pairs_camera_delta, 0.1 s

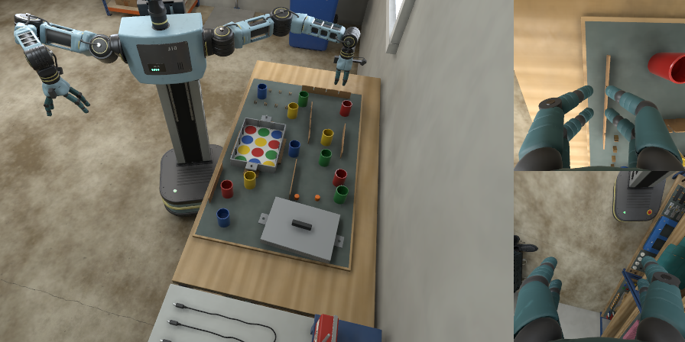R -712 -237 1308, -1 60 80, 99 -10 8, 112, tips 19 -66 131, 19 66 131, -19 66 131, -19 -66 131. L 392 -426 1630, -1 61 80, -22 78 -59, 16, tips 19 16 131, 19 -16 131, -19 -16 131, -19 16 131. Base. Camera 1135, 1 -61 -80

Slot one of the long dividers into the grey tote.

R: position x=+0 y=+0 z=+1 | L: position x=-1 y=+4 z=+0 grip=+1 thumb thumb_x=+0 thumb_y=+0 thumb_z=+0 index index_x=+0 index_y=+0 index_z=+0 middle middle_x=+0 middle_y=+0 middle_z=+0 ring ring_x=+0 ring_y=+0 ring_z=+0 | base forward=+0 left=+0 turn_left=+0.0
